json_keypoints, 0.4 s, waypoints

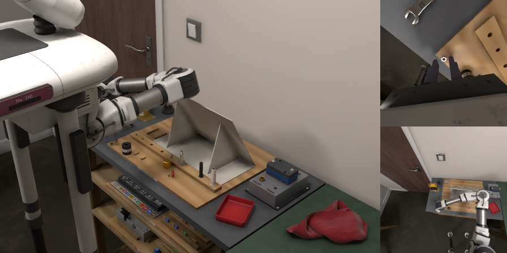R 536 281 40, -1 0 -100, 82 -57 0, 25. Base. Camera -409 -1055 1018, 63 60 -50, 69 -72 0
{"arm": {"points": [536.6, 280.8, 159.7, 517.3, 293.6, 39.8, 554.7, 267.7, 39.6]}, "base": [0.0, 0.0, 0.000]}

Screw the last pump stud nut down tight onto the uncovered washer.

{"arm": {"points": [537.3, 280.4, 144.5, 518.3, 293.3, 24.5, 555.8, 267.5, 24.4]}, "base": [0.1, -0.1, 0.000]}
